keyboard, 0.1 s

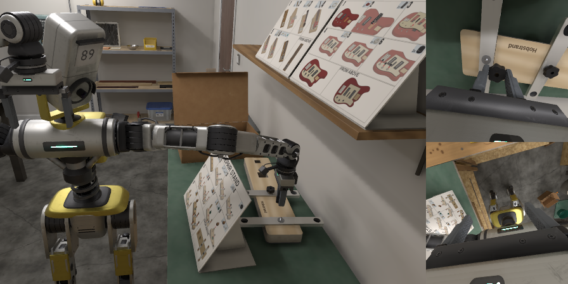R -392 272 662, 0 100 0, -99 0 -14, 110. L 275 660 928, 0 100 0, 1 0 100, 33. Base. Camera 783, 2 42 91, 100 -4 0

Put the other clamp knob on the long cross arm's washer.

L> x10 B 5 0 0.0
